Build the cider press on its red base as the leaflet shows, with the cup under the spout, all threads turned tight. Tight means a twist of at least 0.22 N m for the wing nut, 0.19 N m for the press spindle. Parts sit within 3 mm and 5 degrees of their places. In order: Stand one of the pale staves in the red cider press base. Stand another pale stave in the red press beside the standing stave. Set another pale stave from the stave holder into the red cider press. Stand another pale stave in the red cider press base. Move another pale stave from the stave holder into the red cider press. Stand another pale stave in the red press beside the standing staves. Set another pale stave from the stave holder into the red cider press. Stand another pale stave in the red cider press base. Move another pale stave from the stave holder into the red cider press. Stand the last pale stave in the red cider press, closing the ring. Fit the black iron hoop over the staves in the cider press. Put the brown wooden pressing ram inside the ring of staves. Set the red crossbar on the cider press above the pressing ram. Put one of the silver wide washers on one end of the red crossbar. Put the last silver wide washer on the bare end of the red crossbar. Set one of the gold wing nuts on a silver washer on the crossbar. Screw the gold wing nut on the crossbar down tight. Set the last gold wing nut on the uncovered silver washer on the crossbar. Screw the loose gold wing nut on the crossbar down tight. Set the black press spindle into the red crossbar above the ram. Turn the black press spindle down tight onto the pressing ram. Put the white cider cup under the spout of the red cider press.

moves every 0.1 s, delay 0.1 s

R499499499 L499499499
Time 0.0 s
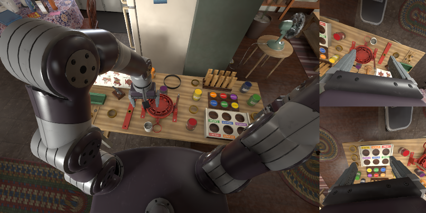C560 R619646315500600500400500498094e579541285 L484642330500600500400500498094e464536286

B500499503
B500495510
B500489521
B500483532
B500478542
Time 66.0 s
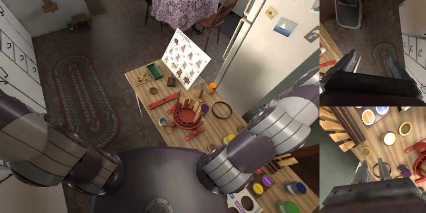C560 R640687329499600500403499477032e606579301 L392651296500600500400500499094e428539274

R557517486500481499500
R545524489500485499500
R526526493500491499500
R510523497
R502514498
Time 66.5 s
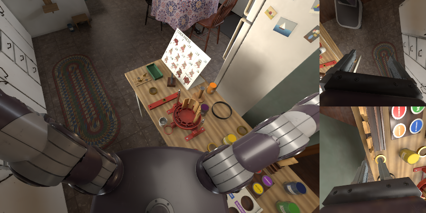C560 R662697325499600500412499452032e616597298 L392651296500600500400500499094e428539275

R500505499
R499500499
R499500499
hold
hold
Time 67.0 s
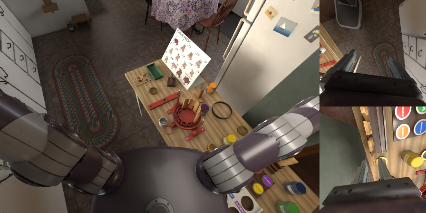C560 R663700324500600500412500452032e616599298 L392651296500600500400500499094e428539275

hold
hold
R498499500
R498498500
R498498500
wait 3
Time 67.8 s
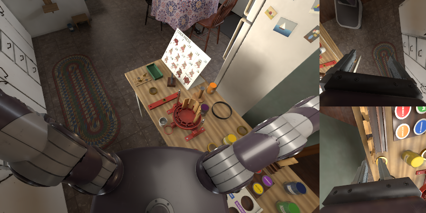C560 R662700325500600500412500452032e616598298 L392651296500600500400500499094e428539275

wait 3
R499508499500499499500
R499518498
R498522498
R499519499
R499512499
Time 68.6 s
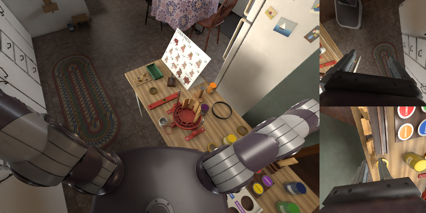C560 R662708324500600500412500452032e617605298 L392651296500600500400500499094e428539275

hold
hold
R499498499500500500468
hold
hold
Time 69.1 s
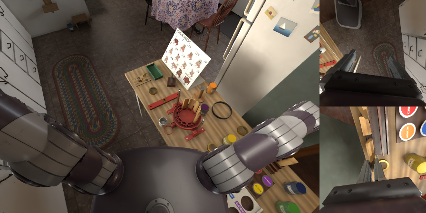C560 R662709324500600500412500452007e617606299 L392651296500600500400500499094e428539275

hold
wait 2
R499488500
R499475500
R500458500
R499446499
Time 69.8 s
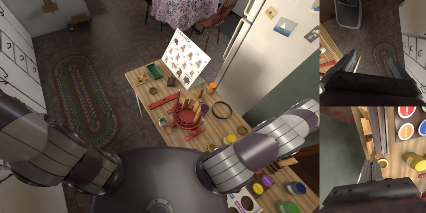C560 R662703324500600500412500452007e616598298 L392651296500600500400500499094e428539274

R499436499
R497432499
R488433503500503501500
R476440508500506501500
R458458514500511501500
